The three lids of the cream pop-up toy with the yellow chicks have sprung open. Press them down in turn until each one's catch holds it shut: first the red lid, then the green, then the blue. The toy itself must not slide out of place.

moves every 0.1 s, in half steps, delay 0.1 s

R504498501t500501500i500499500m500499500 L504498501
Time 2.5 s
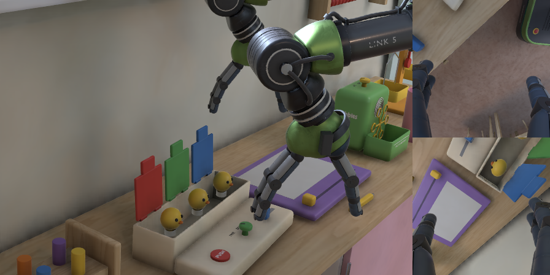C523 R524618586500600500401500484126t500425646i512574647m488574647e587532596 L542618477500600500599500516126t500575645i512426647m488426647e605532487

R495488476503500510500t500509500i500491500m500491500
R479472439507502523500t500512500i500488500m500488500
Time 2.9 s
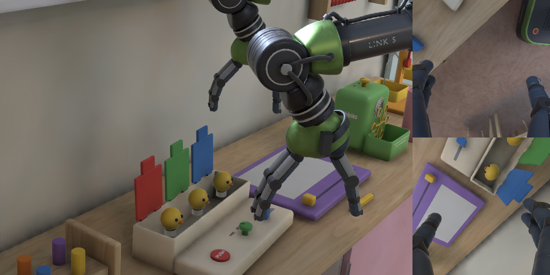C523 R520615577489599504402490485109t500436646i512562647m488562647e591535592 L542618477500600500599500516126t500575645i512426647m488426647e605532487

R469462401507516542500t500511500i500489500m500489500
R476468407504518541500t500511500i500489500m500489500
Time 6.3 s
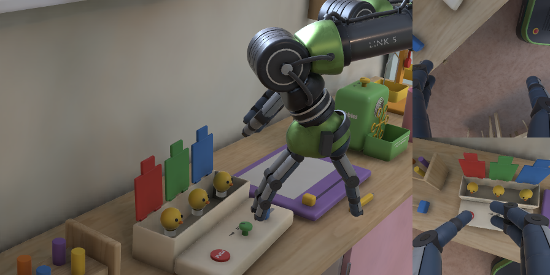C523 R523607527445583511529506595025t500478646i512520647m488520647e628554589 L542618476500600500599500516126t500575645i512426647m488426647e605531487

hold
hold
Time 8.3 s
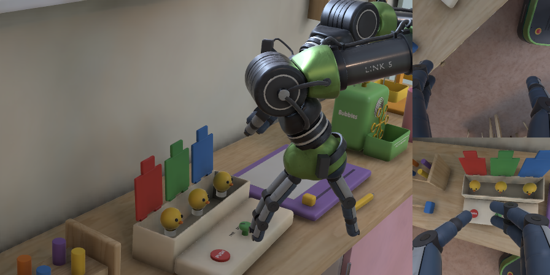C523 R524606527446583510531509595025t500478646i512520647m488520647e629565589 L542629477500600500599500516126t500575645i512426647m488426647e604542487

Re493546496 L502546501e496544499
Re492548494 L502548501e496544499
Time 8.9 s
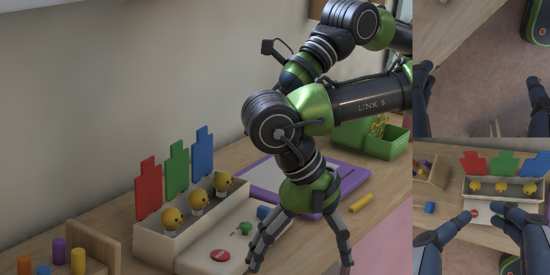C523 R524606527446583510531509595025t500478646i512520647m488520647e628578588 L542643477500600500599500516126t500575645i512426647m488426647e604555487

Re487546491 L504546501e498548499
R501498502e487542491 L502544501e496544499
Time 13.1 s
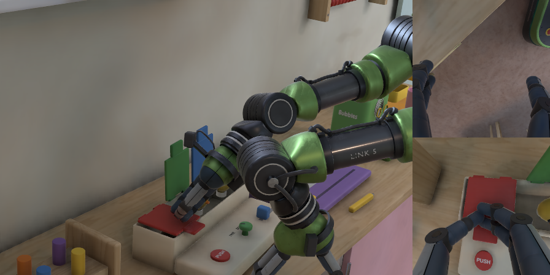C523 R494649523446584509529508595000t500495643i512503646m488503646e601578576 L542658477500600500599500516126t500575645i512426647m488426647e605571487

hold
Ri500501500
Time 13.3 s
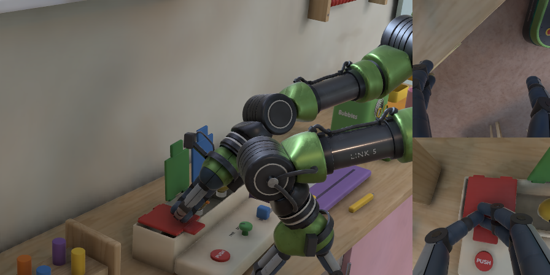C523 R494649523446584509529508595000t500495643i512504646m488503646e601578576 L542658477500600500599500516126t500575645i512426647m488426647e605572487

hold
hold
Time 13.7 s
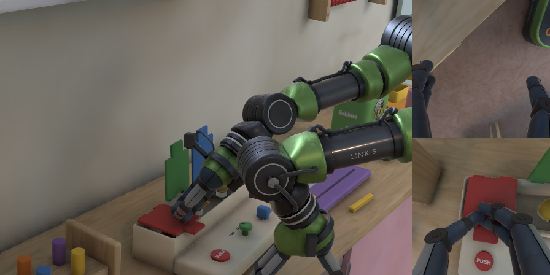C523 R494649523446584509529508595000t500494643i512504646m488504646e601578576 L542658477500600500599500516126t500575645i512426647m488426647e605572487

Ri500499500
hold
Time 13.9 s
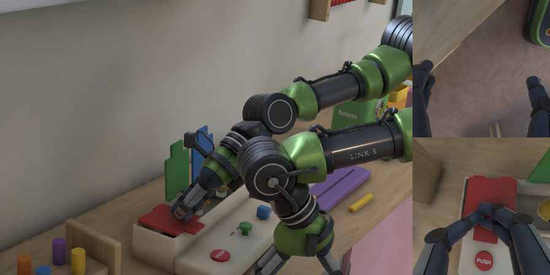C523 R494649523446584509529508595000t500494643i512504646m488504646e602578576 L542658477500600500599500516126t500575645i512426647m488426647e605571487

Rt500500501
hold
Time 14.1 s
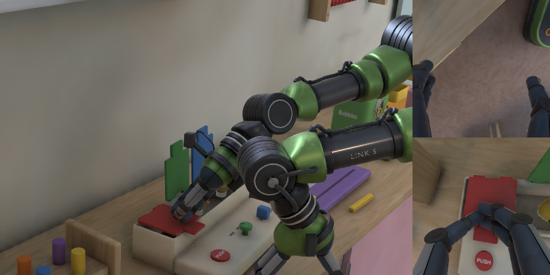C523 R494649523446584509529508595000t500494644i512504646m488503646e602578576 L542658477500600500599500516126t500575645i512426647m488426647e605571487

R503478503t500501500
R507440508i500499500
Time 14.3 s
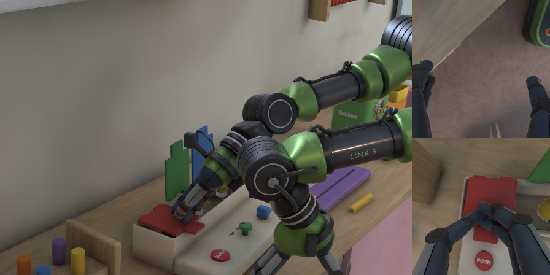C523 R494648523446584509529508595000t500494644i512504646m488504646e602578577 L542658477500600500599500516126t500575645i512426647m488426647e605571487

R511408522
R514398540i500498499m500499499
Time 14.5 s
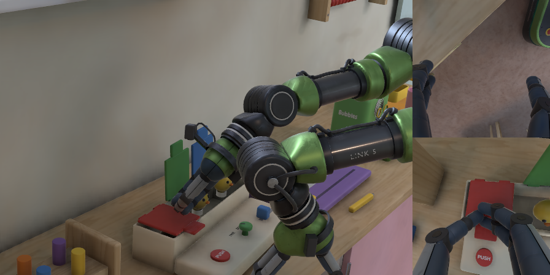C523 R495641524446583509529509595000t500495644i512504647m488504646e605581579 L542658477500600500599500516126t500575645i512426647m488426647e605571487

R513404557i500498499
R510414572
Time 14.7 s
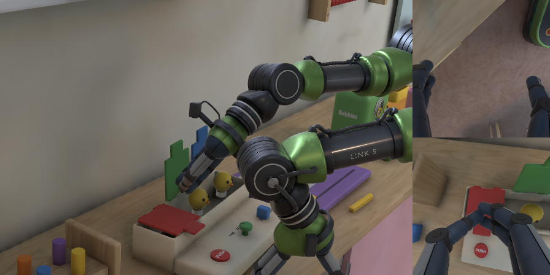C523 R496632528446583509529509595000t500495644i512503646m488504646e608584582 L542658477500600500599500516126t500575645i512426647m488426647e605572487

R501428584
R486440592t500501500m500498499
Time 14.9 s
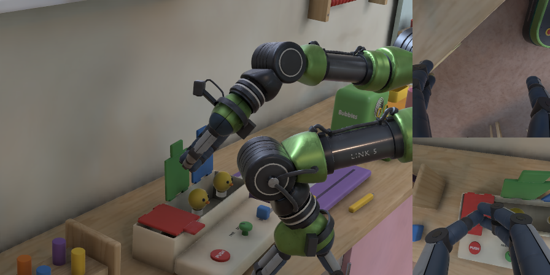C523 R497625535446583509529509595000t500495644i512503646m488504646e610586586 L542658477500600500599500516126t500575645i512426647m488426647e604571487

R469454595
R454466596
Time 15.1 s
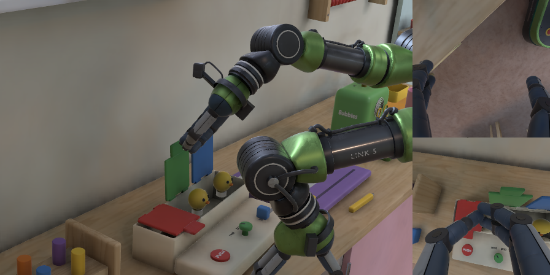C523 R494620544446583509529509595000t500495644i512503646m488503646e609587589 L542658477500600500599500516126t500575645i512426647m488426647e604571487

R444488584m500498500
R440516562
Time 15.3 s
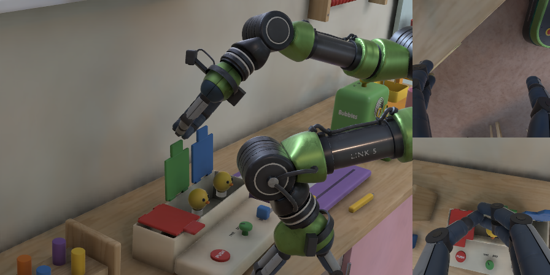C523 R489619552446584509529509595000t500495644i512503646m488503646e606586591 L542658477500600500599500516126t500575645i512426647m488426647e604571487

R453542537
R476562516i500498499m500498499
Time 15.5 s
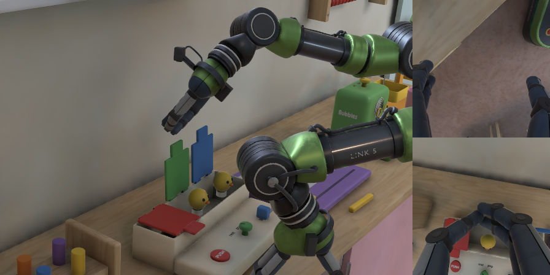C523 R484622556446584509529509595000t500495644i512503646m488503647e603583592 L542658477500600500599500516126t500575645i512426647m488426647e604571487

R510566497
R544554478
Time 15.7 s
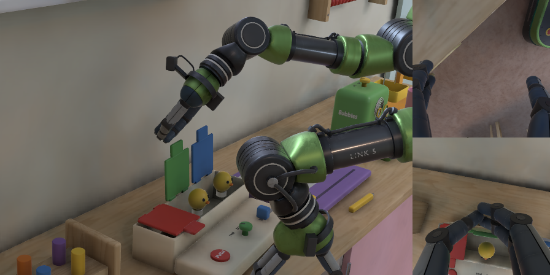C523 R483628556446584509529508595000t500495644i512503646m488503646e603583592 L542658477500600500599500516126t500575645i512426647m488426647e605572487

R567538467
R578528461
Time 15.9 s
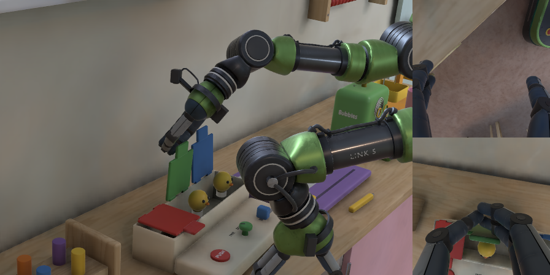C523 R489632554446584509529508595000t500495644i512503646m488503646e607586592 L542658477500600500599500516126t500575645i512426647m488426647e605572487

R574528463
R567534465
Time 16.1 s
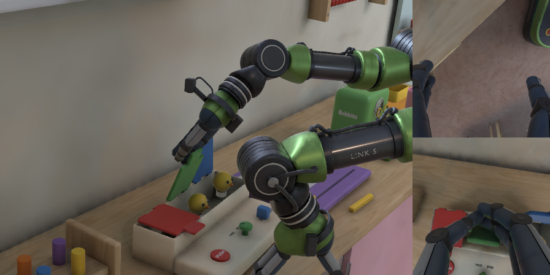C523 R496635550446583509529509595000t500495644i512503646m488503646e613589592 L542658477500600500599500516126t500575645i512426647m488426647e605572487

R556540470
R545542478
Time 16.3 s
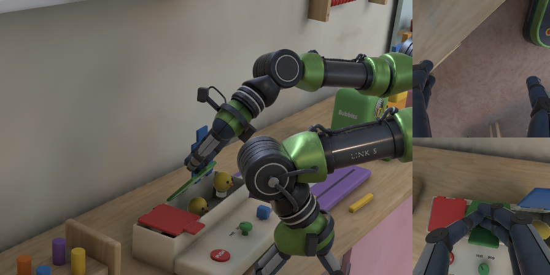C523 R501638547446583509529508595000t500495644i512503646m488503646e617591592 L542658477500600500599500516126t500575645i512426647m488426647e604571487

R535540485
R526536490
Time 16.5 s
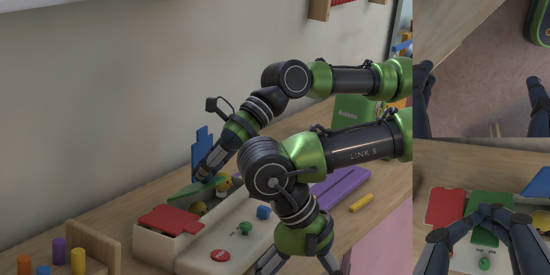C523 R504642545446584509529508595000t500495644i512503646m488503646e619592592 L542658477500600500599500516126t500575645i512426647m488426647e604571487

R517530493
R510526497
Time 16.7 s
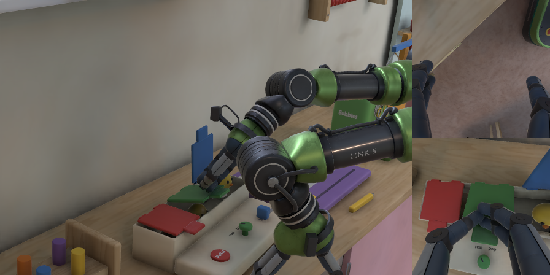C523 R506645544446583509529509595000t500495644i512503646m488503646e620592592 L542658477500600500599500516126t500575645i512426647m488426647e604571487

R504522499
R502516499
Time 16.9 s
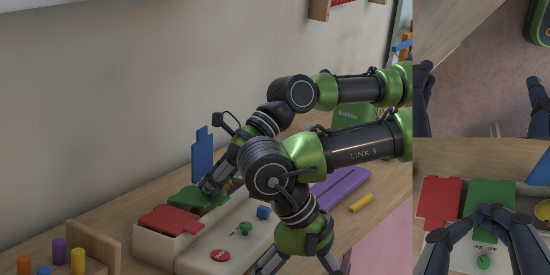C523 R506648544446584509529508595000t500495644i512503646m488503646e620592592 L542658477500600500599500516126t500575645i512426647m488426647e604571487

R502512499
R502506501
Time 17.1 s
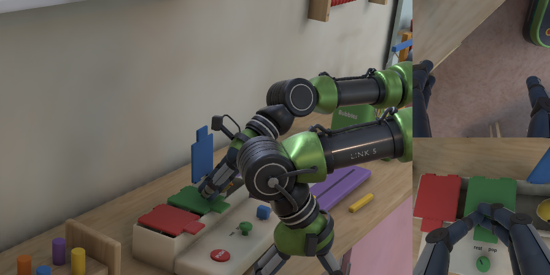C523 R506649544446584509529508595000t500495644i512503646m488503646e620592592 L542658477500600500599500516126t500575645i512426647m488426647e604571487

hold
hold
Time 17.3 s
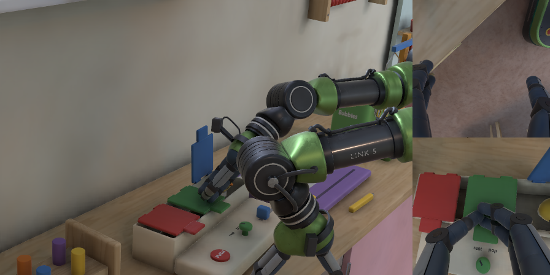C523 R506649544446584509529508595000t500495644i512503646m488503646e620592592 L542658477500600500599500516126t500575645i512426647m488426647e604571487

R504460507
R509422514
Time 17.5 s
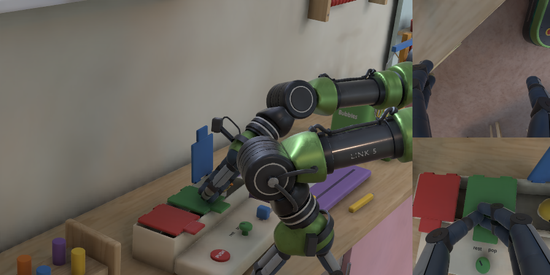C523 R506648544446584509529508595000t500495644i512503646m488503646e620592592 L542658477500600500599500516126t500575645i512426647m488426647e604571487

R511396530
R514398546
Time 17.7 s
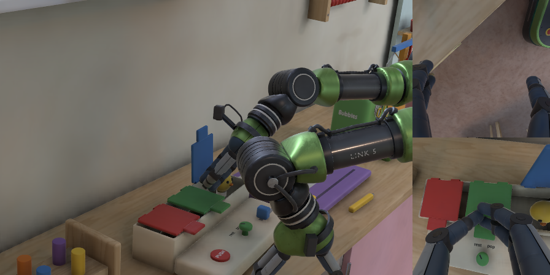C523 R507639546446583509529509595000t500495644i512503646m488503646e622593593 L542658477500600500599500516126t500575645i512426647m488426647e604571487

R511408564
R506422575
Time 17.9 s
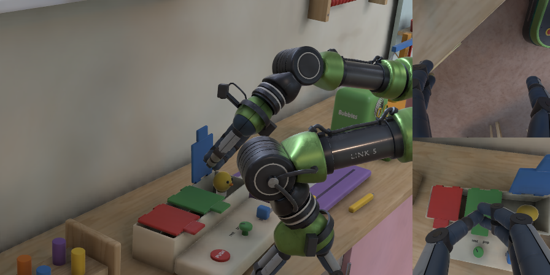C523 R508630552446583509529509595000t500495644i512503646m488503646e624594595 L542658477500600500599500516126t500575645i512426647m488426647e604571487

R491434586
R478448592
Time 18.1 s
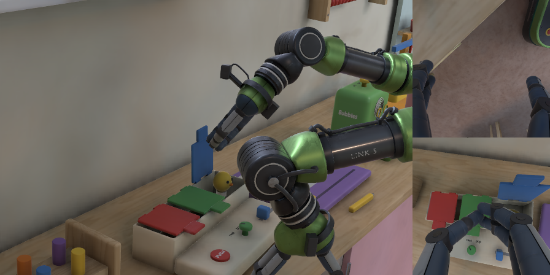C523 R508624559446583509529509595000t500495644i512503646m488503646e625594597 L542658477500600500599500516126t500575645i512426647m488426647e604571487

R460460596
R451476592
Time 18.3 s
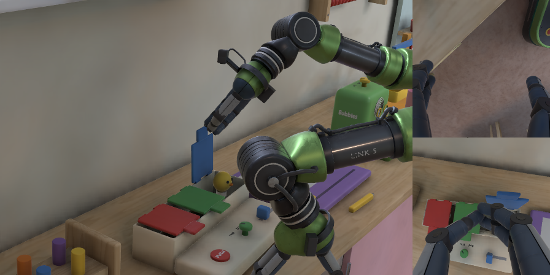C523 R505620568446583509529509595000t500495644i512503646m488503646e623594599 L542658477500600500599500516126t500575645i512426647m488426647e604571487

R443502574
R444528551
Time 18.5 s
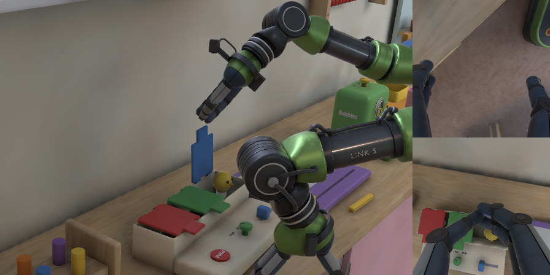C523 R500619575446584509529509595000t500495644i512503646m488503646e619593601 L542658477500600500599500516126t500575645i512426647m488426647e604571487

R462554526
R490566507
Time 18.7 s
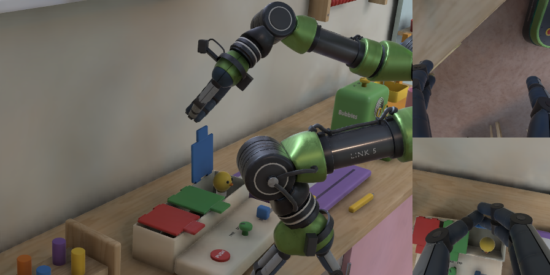C523 R495624578446584509529509595000t500495644i512503646m488503646e616591601 L542658477500600500599500516126t500575645i512426647m488426647e604571487

R527560487
R558546470
